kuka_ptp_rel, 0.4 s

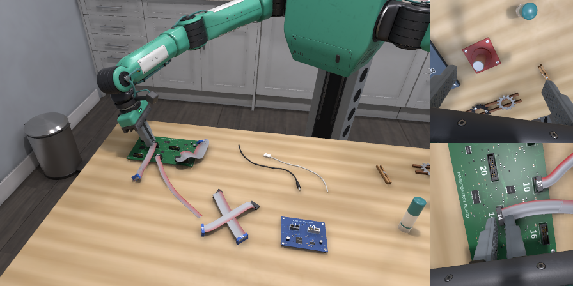R joints 81 13 -77 31 -86 95 -106, 779 -170 31, -21 26 -94, 83 56 -3, 11. L joints 95 85 -81 108 95 -103 24, 464 523 188, 0 0 -100, 0 -100 0, 110. Torso joints 563. Camera 1176 502 603, -56 -56 -61, -70 71 -1

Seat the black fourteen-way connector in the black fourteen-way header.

R: PTP_REL {A1 0.38, A2 1.08, A3 0.78, A4 2.76, A5 0.90, A6 0.77, A7 1.78}
